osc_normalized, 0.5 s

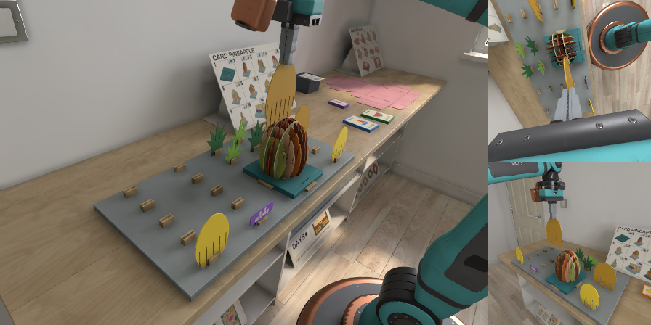R 440 194 365, 0 1 -100, -95 -32 0, 1. Camera -91 628 520, 71 -46 -53, -51 -86 6

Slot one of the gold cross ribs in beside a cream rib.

[0.016, -0.332, -0.180, 0.000, 0.000, 0.000, 1.00]
